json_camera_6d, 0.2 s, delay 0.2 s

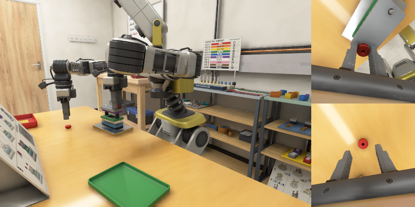R -390 51 819, 0 98 22, -34 -21 92, 47. L -160 8 775, 1 98 22, 33 -20 92, 24. Base. Camera 290, 0 -98 -22
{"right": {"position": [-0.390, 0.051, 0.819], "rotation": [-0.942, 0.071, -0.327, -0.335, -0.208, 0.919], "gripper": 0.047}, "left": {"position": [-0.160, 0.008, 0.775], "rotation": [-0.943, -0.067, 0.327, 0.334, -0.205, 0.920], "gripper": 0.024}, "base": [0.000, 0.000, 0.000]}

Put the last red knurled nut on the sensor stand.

{"right": {"position": [-0.390, 0.051, 0.819], "rotation": [-0.942, 0.071, -0.327, -0.335, -0.207, 0.919], "gripper": 0.047}, "left": {"position": [-0.161, 0.007, 0.776], "rotation": [-0.500, -0.183, 0.846, 0.866, -0.110, 0.488], "gripper": 0.000}, "base": [0.000, 0.000, 0.000]}
